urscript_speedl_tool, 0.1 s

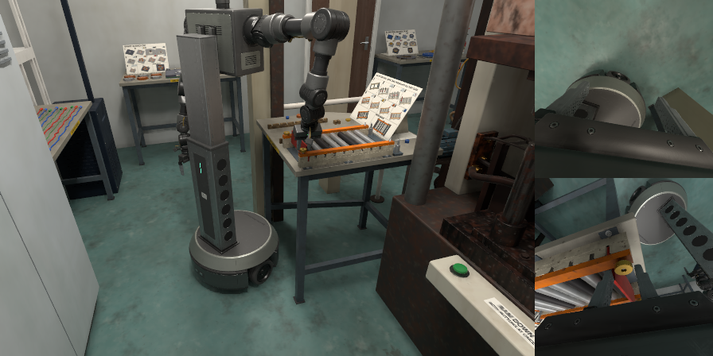R 145 584 1349, -9 88 46, -98 -1 -18, 36. L -526 987 1936, 0 100 0, 57 0 82, 110. Base. Camera 1549, -1 48 88, 100 2 0

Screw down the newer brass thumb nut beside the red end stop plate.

speedl(in_tool([-0.042, 0.000, -0.065, -0.01, 0.63, -0.09]), a=5) # right
rq_move(171) # right
speedl(in_tool([0.000, 0.000, 0.000, 0.00, 0.00, 0.00]), a=5) # left
rq_move(0) # left
set_base([0.000, 0.000, 0.00])
